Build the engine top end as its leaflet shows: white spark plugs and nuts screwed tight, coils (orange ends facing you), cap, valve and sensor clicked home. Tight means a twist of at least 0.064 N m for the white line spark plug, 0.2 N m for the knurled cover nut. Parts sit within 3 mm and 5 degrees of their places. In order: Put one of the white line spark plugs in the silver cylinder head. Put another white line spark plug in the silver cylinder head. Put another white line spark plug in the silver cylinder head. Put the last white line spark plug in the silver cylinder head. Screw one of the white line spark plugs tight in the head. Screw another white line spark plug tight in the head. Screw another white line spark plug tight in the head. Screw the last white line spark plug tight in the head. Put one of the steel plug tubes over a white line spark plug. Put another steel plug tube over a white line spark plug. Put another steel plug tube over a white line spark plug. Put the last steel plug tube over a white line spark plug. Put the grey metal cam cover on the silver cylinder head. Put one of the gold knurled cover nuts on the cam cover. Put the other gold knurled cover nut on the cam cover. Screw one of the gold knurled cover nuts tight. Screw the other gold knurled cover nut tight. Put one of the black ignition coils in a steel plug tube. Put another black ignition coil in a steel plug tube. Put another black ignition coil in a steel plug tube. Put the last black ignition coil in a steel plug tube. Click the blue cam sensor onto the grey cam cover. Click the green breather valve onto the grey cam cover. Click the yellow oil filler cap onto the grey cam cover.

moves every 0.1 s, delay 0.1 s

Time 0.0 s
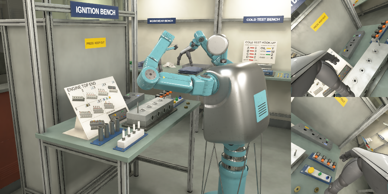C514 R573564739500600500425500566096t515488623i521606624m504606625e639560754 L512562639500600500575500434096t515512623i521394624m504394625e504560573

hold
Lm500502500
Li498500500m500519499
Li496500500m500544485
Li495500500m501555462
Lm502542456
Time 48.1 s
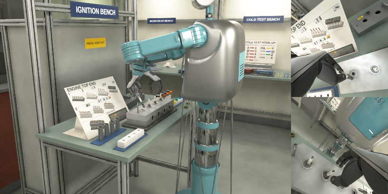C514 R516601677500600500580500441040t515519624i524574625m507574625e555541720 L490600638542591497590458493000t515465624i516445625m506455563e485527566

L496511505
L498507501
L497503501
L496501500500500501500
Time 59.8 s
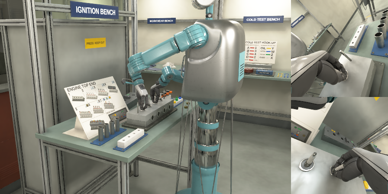C514 R517616678500600500442500581001t513537624i524558625m506549625e594582694 L496616640500600500445500584005t515465625i524447625m506442625e492544598

Rt505507498i499495499 Lt501492498i499503499m500505498
Rt502502500i500498500 Lt500497499i500501499m500502499
R498500498500499500500t500499500i500501500m500501500 L499500499500499500500t500501500i500499500m500499500
R498500498500497500500t500499500m500502500 L499501499500498500500t500501500i500499500m500499500
R498500498500493500500t500498500i500502500m500503500 L500501500500493500500t500502500i500498500m500498500
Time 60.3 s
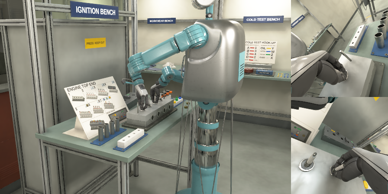C514 R517616678500600500441500581003t513536624i524559625m506549625e594582694 L496616640500600500444500583008t514466625i524446626m506441626e492544598

R498500499500475500500t501498500i500503500m500504501 L500500500500475500500t500502500i500497500m500498500
R498500500499456500500t501494500i500506500m500509501 L501500499501456500500t500505500i501491500m500494500e497504478
R498500500499446500500t502493500i500508500m500518501 L501500499501447500500t501505500i500489500m500493500
R498500499500444500500m501519500e506480559 L500500500500446500500i500492500m500496500
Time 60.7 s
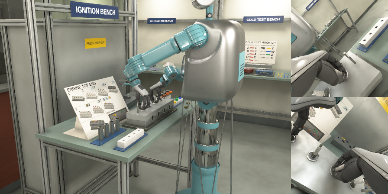C514 R517616678500600500413500548012t513532624i524564625m506553624e597582704 L496616640499600500414499550016t514469625i524440626m506437626e492545593

R499499499500444500500t501498500i500502500m501514500 L500501500500446499500
R500499500499444499500i499498500m501502500 L501500500501445499500
R500500500499444499500t501500500m500497501 L502500499501445500500e507503448
R499500500499445500500 L501500499501446500500
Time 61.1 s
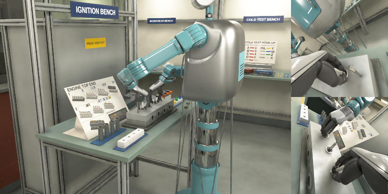C514 R517616678501600501405501469024t515529624i524567625m507569625e598571727 L496616640500600499404499472023t515472625i524435626m506434626e492548576

R498499501499447500500i500499500 L501500500501447500500
R498499502499449499500 L501500501501449500500
R498499501499449499500 L502500501501450500500
R499499499499449500500 L503500501501451500500e521510469
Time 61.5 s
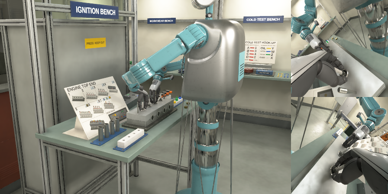C514 R516616678501600501452502412022t515528624i524565625m506566626e586557738 L496616640500600499451499413023t515472625i524435626m506434626e497548556

R499499498499449500500 L503499502501451500500e534528476
R500499498499448499500 L502499502501449500500e546541485
R500499499499447499500 L500500501501447501500
R500499499500446500500 L499500501500446502500
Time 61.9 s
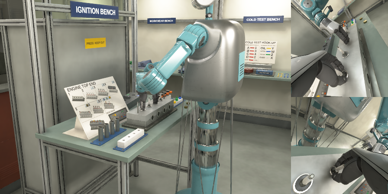C514 R516616677500600500527500404022t515528624i524565625m506566626e570552730 L497616640501600499522499402023t515472625i524435626m506434626e510558546

R500500499501446500500 L499499502500445502500
R500500499501445500500 L499499501500444501500
R500500500501445500500 L499499501500444501500
R500500500501445500500 L499499501499445501500
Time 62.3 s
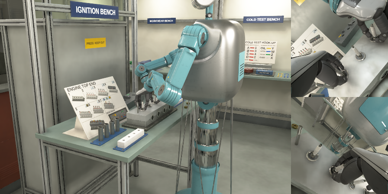C514 R516616677500600499588500452022t515528624i524565625m506566626e555547713 L496616640501600500586499449023t515472625i524435626m506434626e528574553

R500500500501457500500 L501500501499457501500
R500499500501478500500 L501499501499478501500
R500500501
L500500500
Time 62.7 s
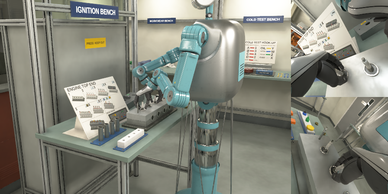C514 R516616677500600499600500499022t515528624i524565625m506566626e550545702 L496616641500600500600500496023t515472625i524435626m506434626e540583570

hold
Rt500504500i500495500m500494500 Lt500493500i500506500m500506500
hold
Ri500495500m500494500 Lt500493500i500506500m500506500
Rt500504500i500495500m500494500 Lt500499500i500506500m500506500
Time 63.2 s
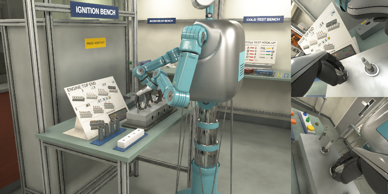C514 R516616677500600500600500499016t515531624i524562625m506562626e550545702 L496616641500600500600500496015t515468625i524439626m506438626e541583570

Ri500499500m500494500 Li500506500m500506500
Rt500503500m500494499 Lt500500499i500506499m500506499
Rt500504500m500494499 Lt500496499m500502499
Rm500499499 Lt500491498i499502499m500503498
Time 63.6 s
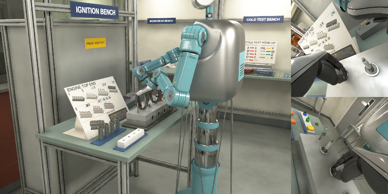C514 R516616677500600500600500499008t515534624i524561626m506555626e550545702 L496616641500600500600500496009t515468625i524445626m507443626e540583570

Rt500500499i500498499m500499499 Lt501487497i499503499m499504498
Rt500504498i499496498m500497498 Lt501489497
Rt501508497i499494498m500495498
Rt501510498m499494498 Lt500491498
R499500500501512500500t500506499i500496500m499497499 L500500500500512500500
R499500500501534500500e507503519 L500500500500534500500
